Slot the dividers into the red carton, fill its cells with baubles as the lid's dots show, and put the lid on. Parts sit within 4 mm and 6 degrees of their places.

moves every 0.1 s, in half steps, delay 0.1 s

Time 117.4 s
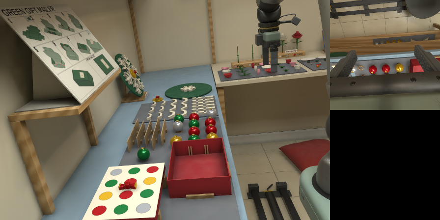C520 R581572507500600500490500400110e586492419

hold
E510503
E534509
E568517
E599526
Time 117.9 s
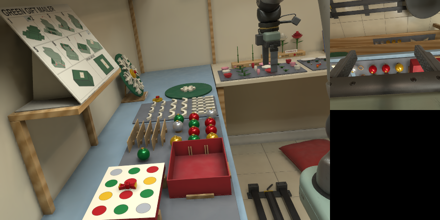C520 R581572507500600500490500400110e586492419

E620531
E624532
E610529
E582521
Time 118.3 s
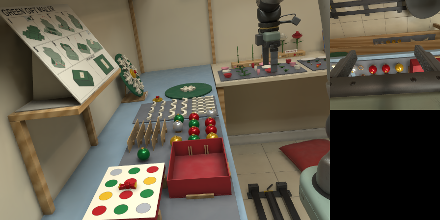C520 R581572507500600500490500400110e586492419

hold
hold
hold
hold
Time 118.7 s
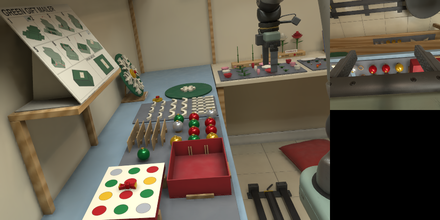C520 R581572507500600500490500400110e586492419

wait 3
B500498500
B500492500
B500482500
B500470500
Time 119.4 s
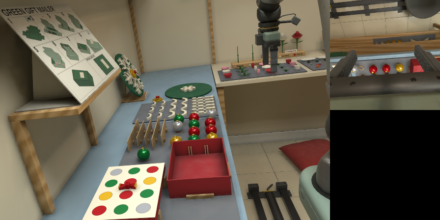C520 R581572509500600500490500400110e586492423

B500460501
B500451501
B500444501
B500439501
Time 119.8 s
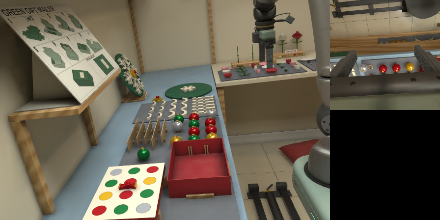C520 R583572527500600500490500400110e588492443

B499436501
B499435501
B500435501
B500438500
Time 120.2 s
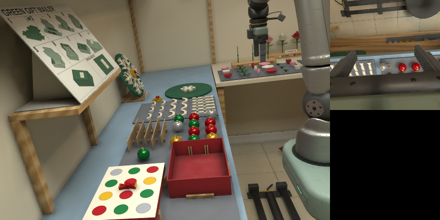C520 R586572556500600500491500400110e591492472

B500442500
B500447501
B499455501
B499464501
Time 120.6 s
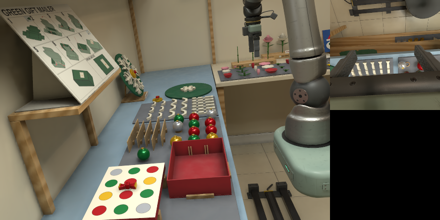C520 R588572581500600500491500400110e593492495

B500474500
B500485500
hold
hold
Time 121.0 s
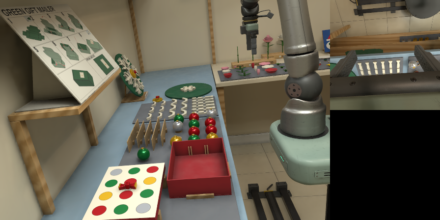C520 R589572591500600500491500400110e594492503

hold
hold
hold
R488504492500496500460
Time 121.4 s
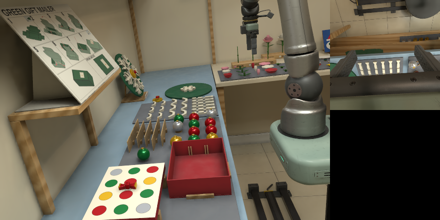C520 R589572590500600500491500400110e594492502

R472510483500490500460
R450516471500482500460
R429520461500474500460
R417526453500470500464
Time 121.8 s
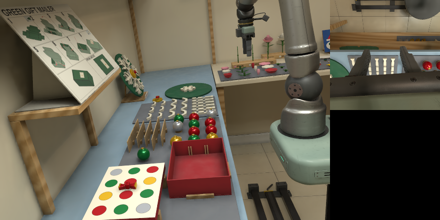C520 R578576584500600500504500400030e595491499

R413528450500468500500
R410528448500468500500
R410528448500468500500
R411528450500466500500
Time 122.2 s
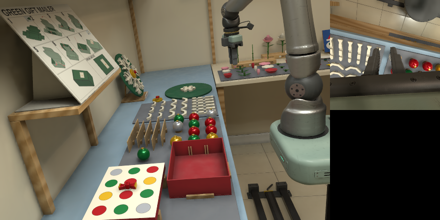C520 R559582573500600500528500404020e594491496

R411528450500466500500
R410528448498468502500
R412528448498468502500
R413528450500468500500
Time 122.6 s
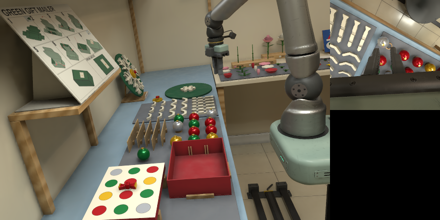C520 R539588562500600500552500414020e589492496

R410530448500468500500
R410528448500468500500
R410528448500468502500
R411528450500468502500
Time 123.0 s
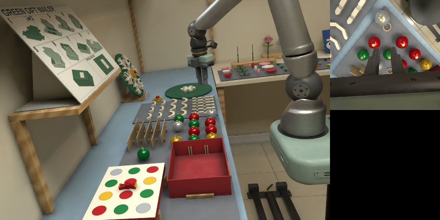C520 R519595550500600500571500430020e580494498

R411528450500468500500
R410528448498466500500
R410528448498466502500
R411528450500468502500
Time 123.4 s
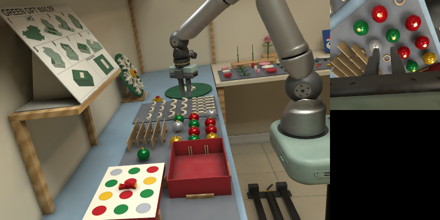C520 R500601539500600500586500450020e568498500

R410528448500468500500
R411530450500468500500
R413530450500468502500
R417526451500470502500
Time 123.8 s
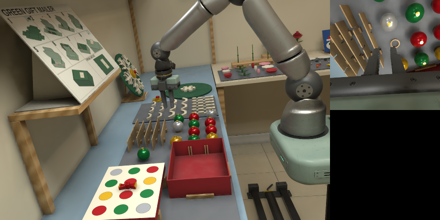C520 R480607528500600500596500472020e554504501

R424522456500472500500
R443518468500478500500
R464512481500486502500
R484504491
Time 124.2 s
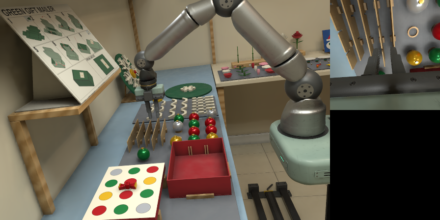C520 R467611521500600500599500489020e545511501

R493502497
hold
hold
R502510502
R500522502
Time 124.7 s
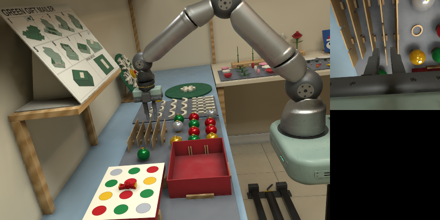C520 R466612520500600500599500489020e544511501

R498540500
R498556500498498500500
R500558500
R500550502
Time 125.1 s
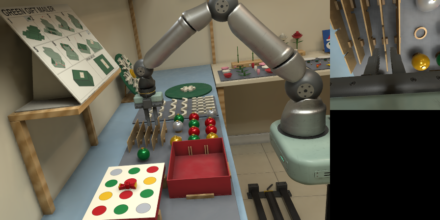C520 R466621521500600500599500490020e540515503

R500540500
R500532500
R500518500
R500508498
